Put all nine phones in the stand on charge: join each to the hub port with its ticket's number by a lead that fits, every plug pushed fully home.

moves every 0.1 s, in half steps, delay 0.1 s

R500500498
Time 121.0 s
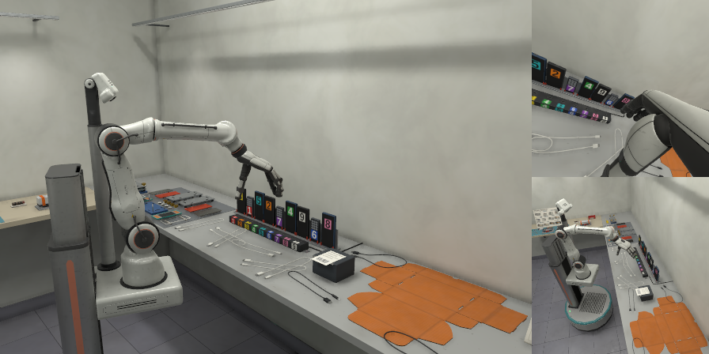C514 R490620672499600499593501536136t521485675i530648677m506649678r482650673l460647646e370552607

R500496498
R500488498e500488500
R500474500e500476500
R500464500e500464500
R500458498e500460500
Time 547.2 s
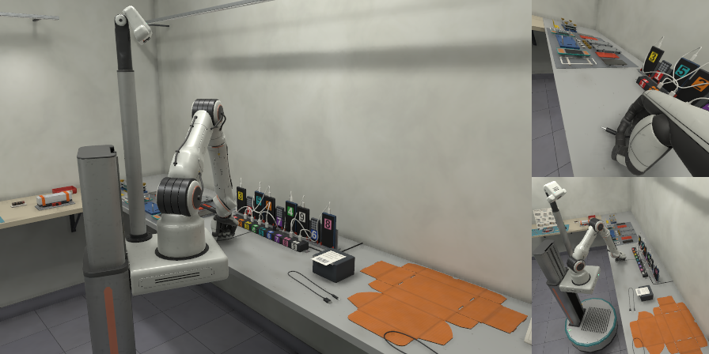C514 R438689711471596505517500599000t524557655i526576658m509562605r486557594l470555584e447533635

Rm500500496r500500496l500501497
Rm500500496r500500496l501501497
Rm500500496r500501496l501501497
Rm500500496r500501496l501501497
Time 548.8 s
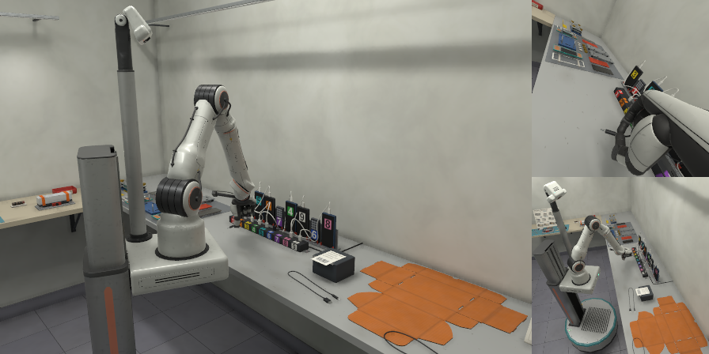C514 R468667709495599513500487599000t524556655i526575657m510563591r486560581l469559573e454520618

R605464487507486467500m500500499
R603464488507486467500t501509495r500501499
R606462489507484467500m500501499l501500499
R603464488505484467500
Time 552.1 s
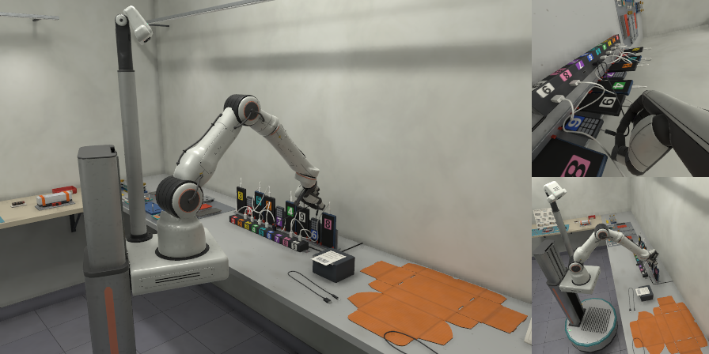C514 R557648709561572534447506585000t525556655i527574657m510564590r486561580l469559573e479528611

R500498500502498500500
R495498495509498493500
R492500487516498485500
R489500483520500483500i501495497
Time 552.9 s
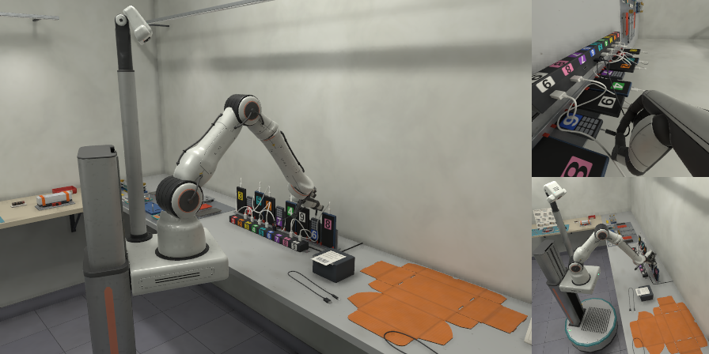C514 R556647708570555546446499584000t524556655i527574657m510564590r486561580l469559573e480528609

R488506488521502477500t502510495i502491495m500500499r500501499
R490508489520502475500
R492508489518502475500
R495502493512502484500
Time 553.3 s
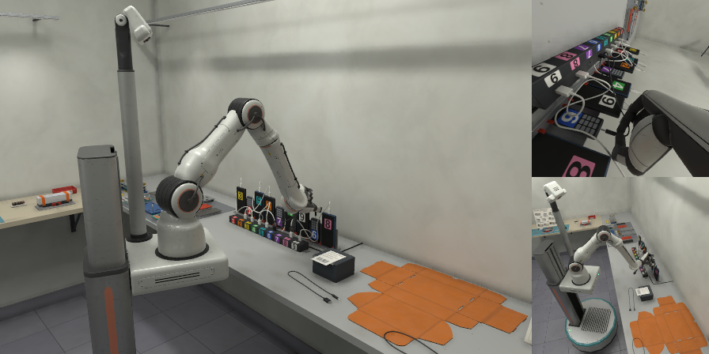C514 R554647706577536553445495584000t524556655i527574657m510564589r486561579l469559572e483532611

R497500494503500493500
hold
Rt501509496i500492495
Rt501506497i500495497
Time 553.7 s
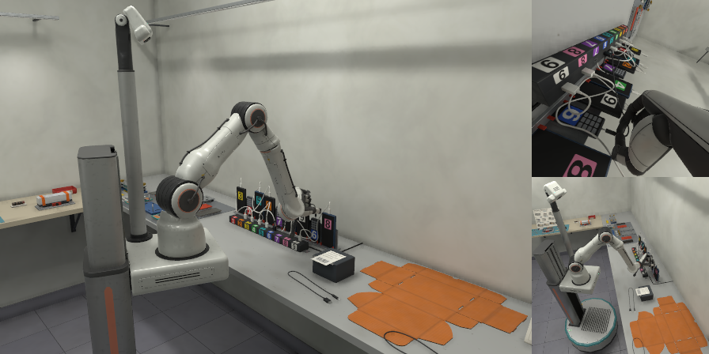C514 R554647705580527554445495584000t524556655i528574657m510564589r486561579l469559572e485535613

Rt501505498
R498498498m500500501l500500501
R498502498498500498500r500500501
R498508498495500497500
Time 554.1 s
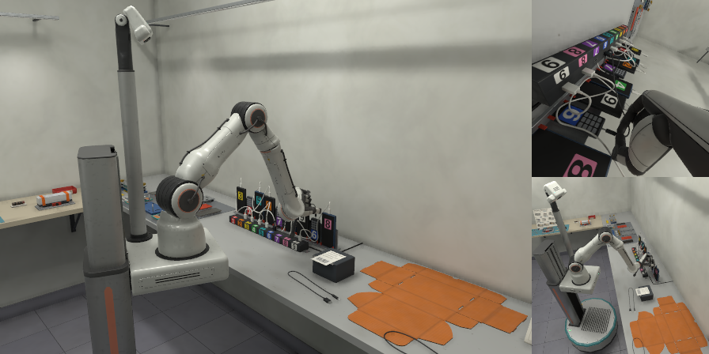C514 R554647705580527554445495584000t524556655i527574657m510564589r486561579l469559572e485535613

R498514498495500497500
R497516496t502506497i501494497
R499516496t502507496i501493496r499500499
R499520496t502508496
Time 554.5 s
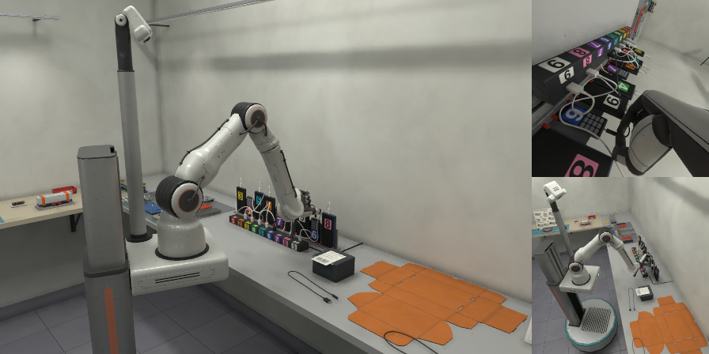C514 R554649705580527553445499584000t523556655i527574657m510564590r486561580l468559573e485535614

R499524496t502509495i502492495l501500499
R500528498t502510495i502491495
R498530500m500500499
R498534498
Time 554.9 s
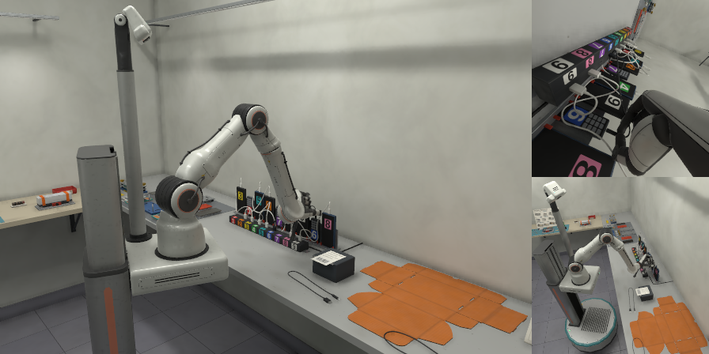C514 R554650705580526554444498583000t523556655i526574657m510564589r485561580l469559572e486537614

hold
hold
R498524498
R498514498
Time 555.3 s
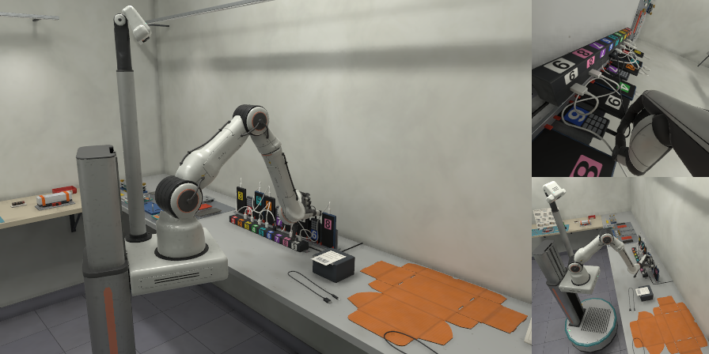C514 R554650705580526555444497583000t523556655i526574657m510564589r485561580l469559572e487537614

R498504498
R498494498
R498494500
R498494500
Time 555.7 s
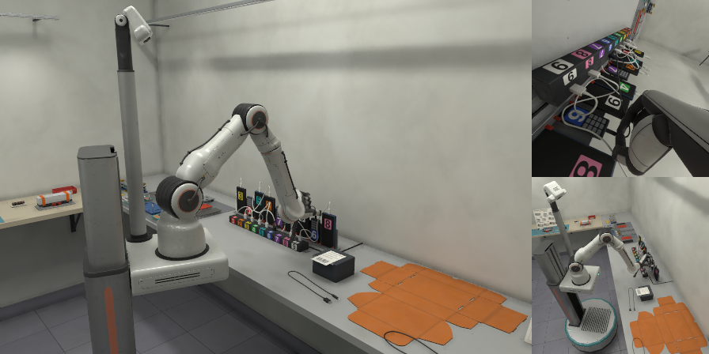C514 R554650705579528554444498583000t523556655i527574658m510564589r485561580l469559572e486536613

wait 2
Rt501510495i501492495m499500502r500500501l500500501
Rt501503497i500499497m499498507r501497504l501500504
Rt501496499i499507499m500499509r500499507l501497509
Rt501494499i499510499m500499508r500498508l501497509
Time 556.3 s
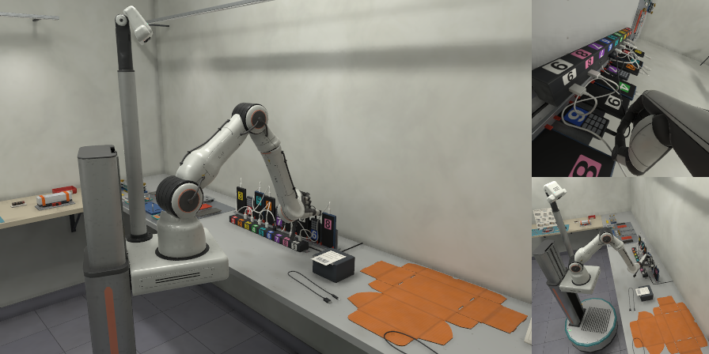C514 R554650705580527554445498583000t524556656i527574657m509563591r486560581l468559574e485536613

Rt500494500i498511501l500499504
Ri499510502m500500503r500500503l500500502
Ri499510503m500500503r500500503l501500502
Ri498510504m500500503r500500503l501499503
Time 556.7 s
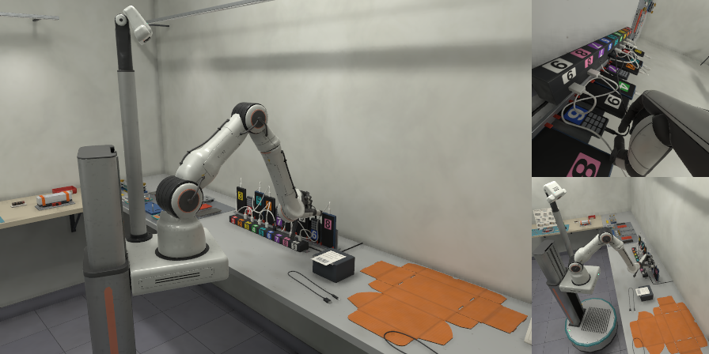C514 R554649704580527553445498583000t524550654i526579654m509562600r486558589l469557582e485535613

R496500503i498510504m500500503r500500503
R494498501i498510504m500500503r500499502
R492498499
R489492494i499503502m499500502
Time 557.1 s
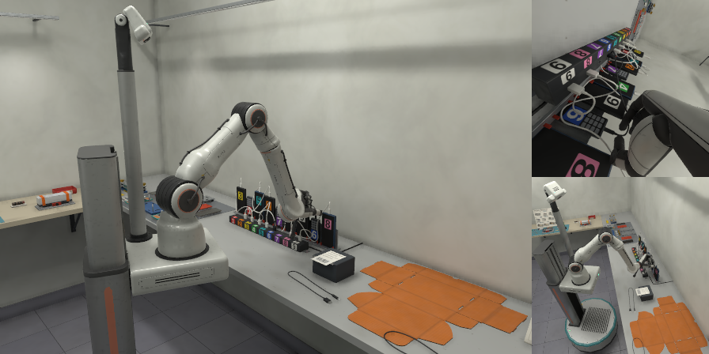C514 R554649705580527554445498583004t524549654i525587657m509562604r486558593l469556585e485535613

R479482485500502500500i500501501
R468464477i500496499
R459456470497500509500i501494498
R454458465492496524500
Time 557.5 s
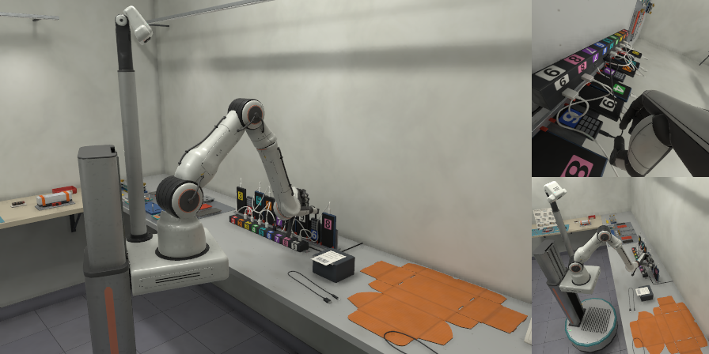C514 R549645702580528553445498584005t524549654i525589659m508562605r486557593l469556585e481530611

R456470462485494535500i501496499
R462486464482494539500
R464496467480492538500
R466502467479490534500
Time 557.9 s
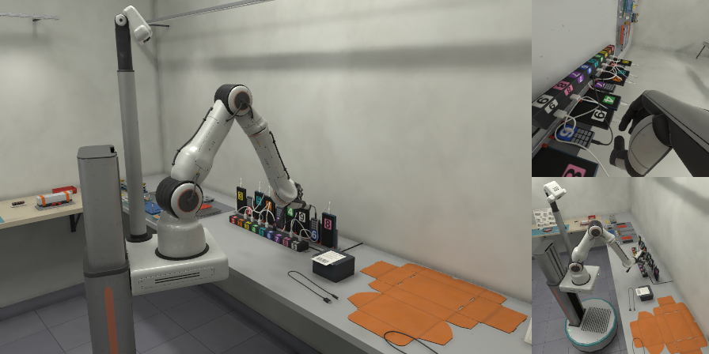C514 R539640695570549552443494582002t524549654i526584657m508562605r486557593l470556585e472519601

R464502467478488530500
R464504467478484528500
R466504467477480524500
R464508465475476522500
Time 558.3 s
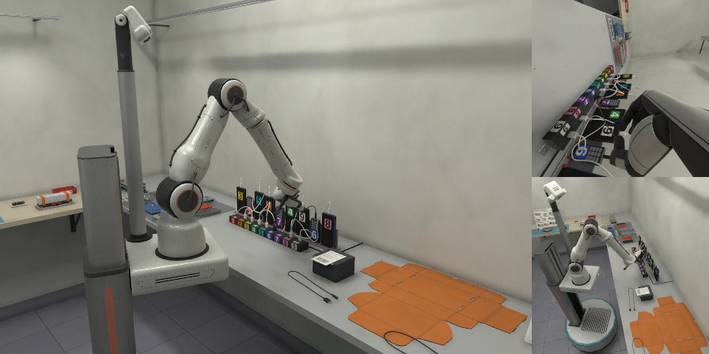C514 R530642689552570549437493577002t524549654i526584657m508562605r486557593l470556585e468515596

R464506467475472518500
R465506469472466517500
R467508471470460515500
R472508474470458513500
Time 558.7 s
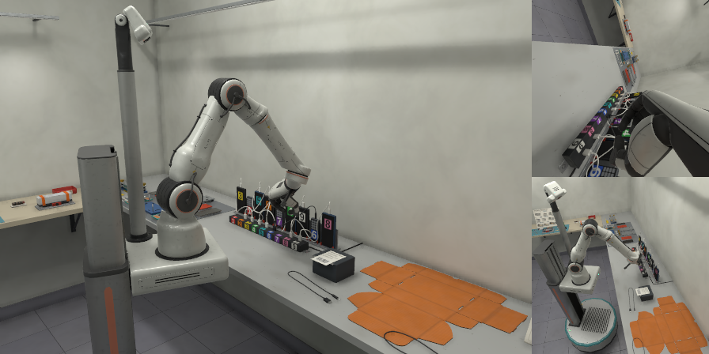C514 R521644682532584544422496563002t524549654i526584657m508562605r486557593l470556585e469515595

R475506480469458509500
R477506483468456505500
R479504485468456501500
R481504485467458499500
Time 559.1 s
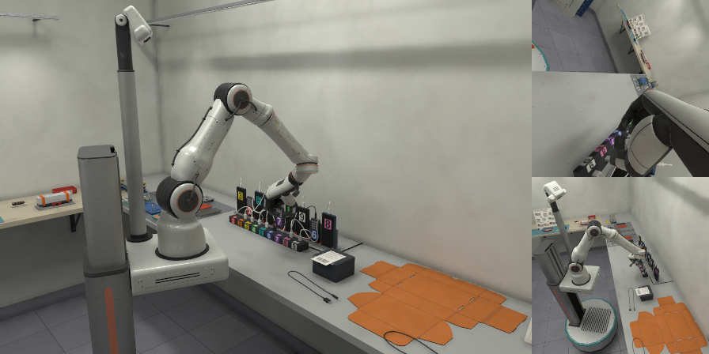C514 R514646677514594532406502535002t524549654i526584657m508562605r486557593l470556585e473519601

R482504487467458497500
R482504489467458497500
R482504491465458495500
R482504491465460493500
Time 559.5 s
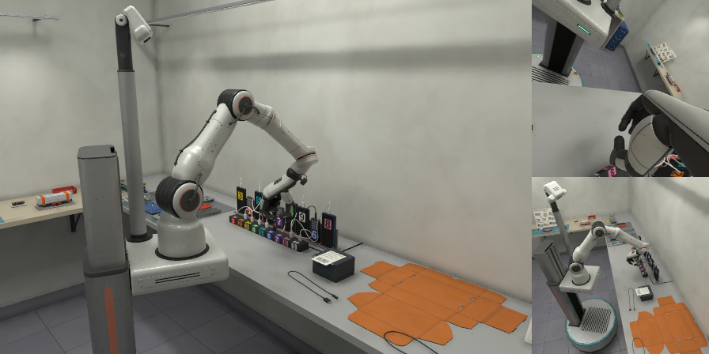C514 R510648674508599513400507502002t524549654i526584657m508562605r486557593l470556585e475525610

R482504491466460491500
R484504490466460491500
R487504492468464491500
R489504494472470492500
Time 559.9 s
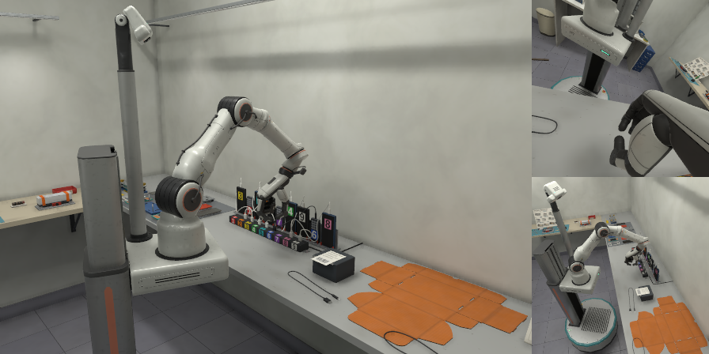C514 R506649671512599491405509470002t524549654i526584657m508562605r486557593l470556585e473531621

R489502494477474494500
R491502493481480493500
R493502495487486494500
R495500497493494497500
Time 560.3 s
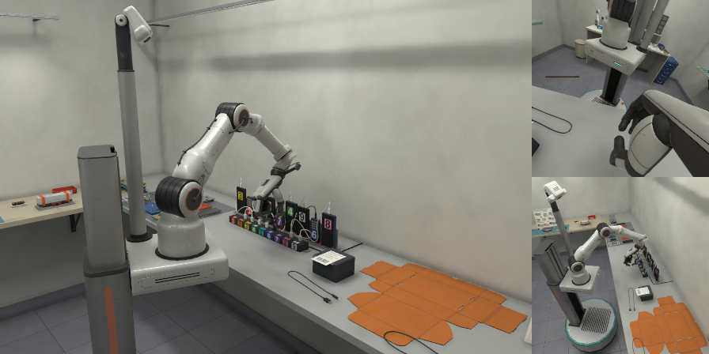C514 R505649669521595477414507450002t524549654i526584657m508562605r486557593l470556585e469537629

hold
R500498498
hold
B500498500
B501491500
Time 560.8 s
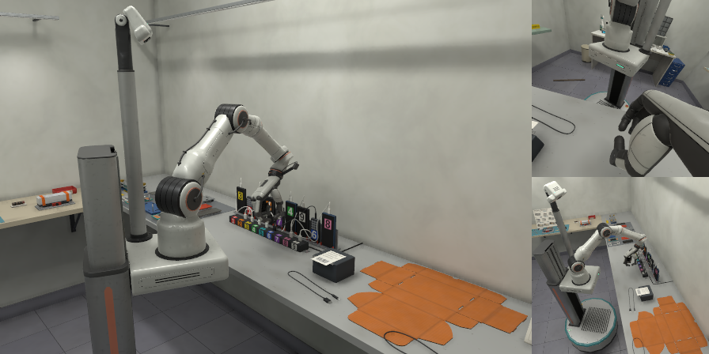C514 R505650669522594475415506447002t524549654i526584657m508562605r486557593l470556585e469538630

B502480500
B503469500
B504460500
B504453499
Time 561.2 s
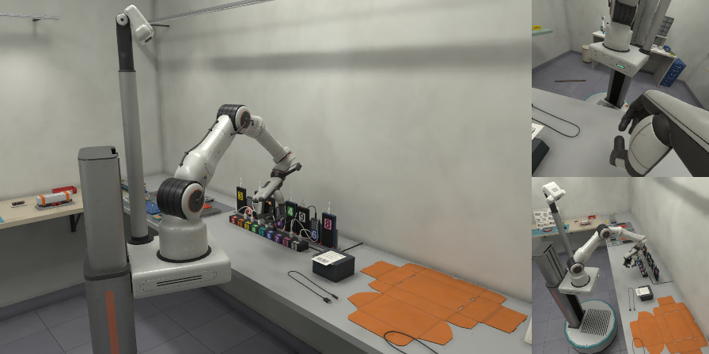C514 R508650662522594474415506448002t524549654i526584657m508562605r486557593l470556585e472537623

B505446499
B505440500
B506436500
B506434499
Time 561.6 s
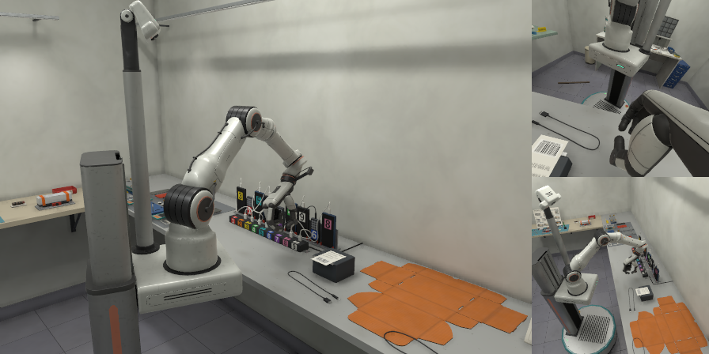C514 R519650641522594475415506448002t524549654i526584657m508562605r486557593l470556585e483537602

B506433499
B506434500
B506435500
B505441500
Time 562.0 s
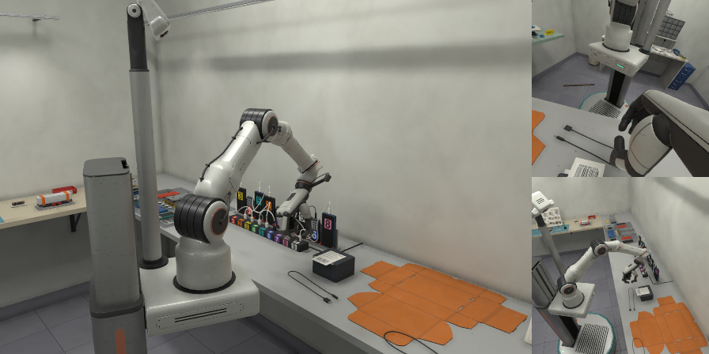C514 R531650615522594475415506448002t524549654i526584657m508562605r486557593l470556585e496538576

B505446500
B505452500
B504462499
B503470499
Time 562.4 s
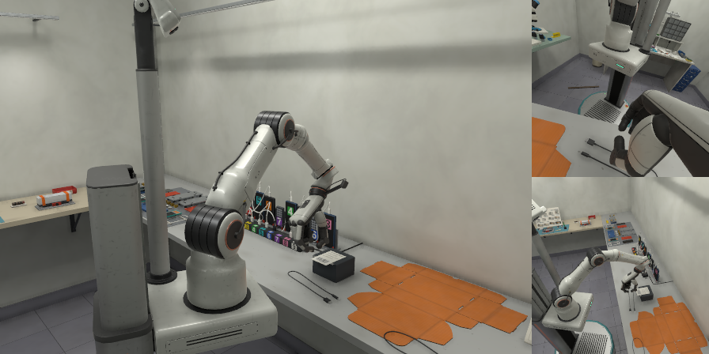C514 R542650593522594475415506448002t524549654i526584657m508562605r486557593l470556585e506538554

B501480500
B500490500
hold
hold
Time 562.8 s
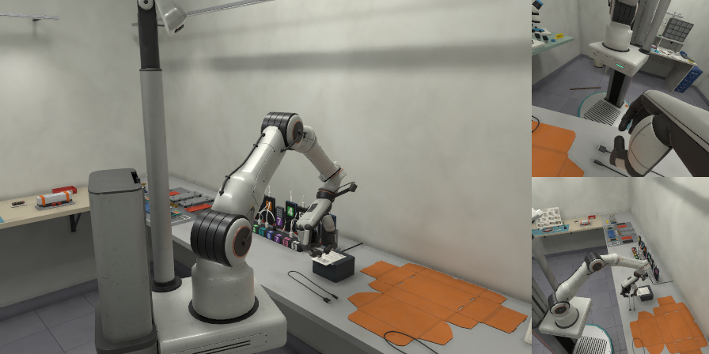C514 R546650584522594475415506448002t524549654i526584657m508562605r486557593l470556585e510537546

hold
hold
R499514496
R499532496
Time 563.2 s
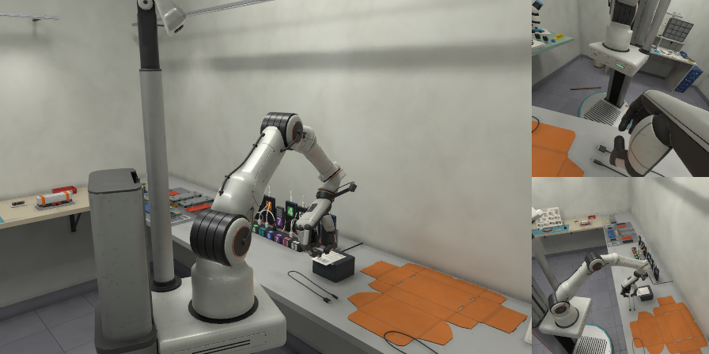C514 R546650585522594475415506448002t524549654i526584657m508562605r486557593l470556585e510538546

R499552494
R501566492500498502500
R499582492
R499588492502498500500
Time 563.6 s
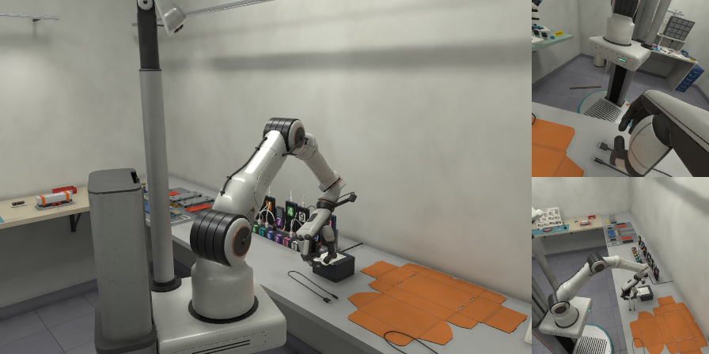C514 R546661584521594474415505448002t524549654i526584657m508562605r486557593l470556585e513543549

R499580494502498500500
R499562496502498500500
R498542498
R498524498
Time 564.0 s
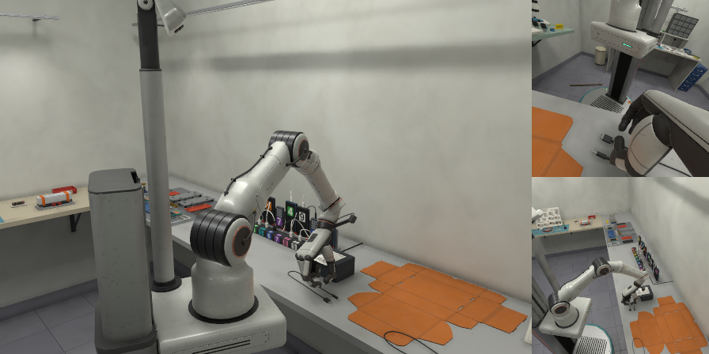C514 R546678583521594474415504447002t524549654i526584657m508562605r486557593l470556585e516552553

R500510498
R500504498
hold
hold
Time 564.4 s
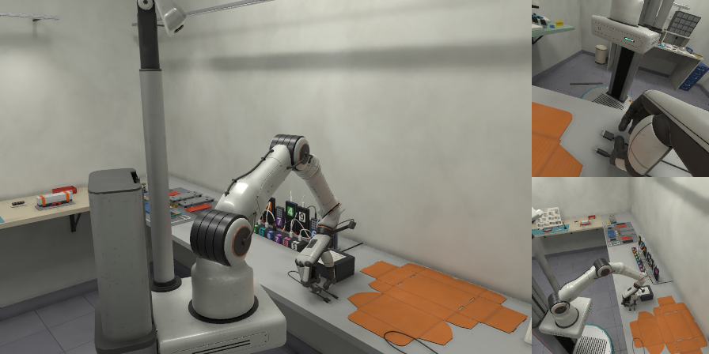C514 R546682583521594475416505447002t524549654i526584657m508562605r486557593l470556585e516554554

hold
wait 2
R499502496
R497506496
R497508496
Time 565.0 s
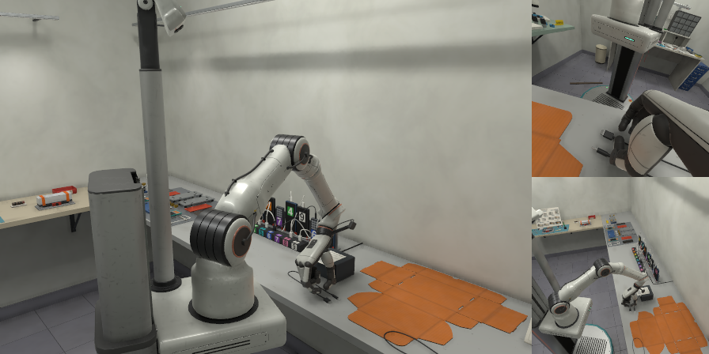C514 R546682583522594475416505447002t524549654i526584657m508562605r486557593l470556585e516554554

R497508496
R499508496
R499508494
R499508494
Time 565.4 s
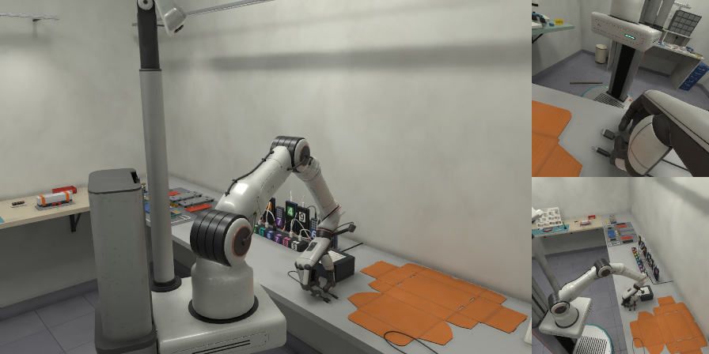C514 R546685582521594475416505447002t524549654i526584657m508562605r486557593l470556585e516556554

R497508494
R497508496
R500508498
R500508498
